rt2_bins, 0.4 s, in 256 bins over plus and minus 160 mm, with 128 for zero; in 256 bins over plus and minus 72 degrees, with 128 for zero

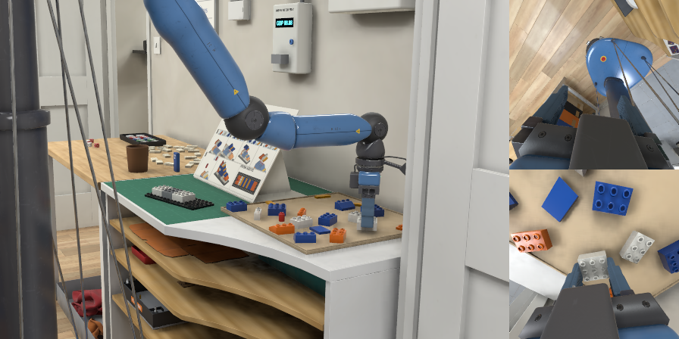R 461 -562 37, -1 0 -100, 97 26 -1, 46. L 134 225 100, -9 -1 -100, 0 -100 1, 94. Base. Camera -1000 -957 451, 88 42 -19, 43 -90 1

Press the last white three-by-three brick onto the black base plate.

0 128 128 151 128 128 128 155 128 128 128 128 128 128 0 128 128 128
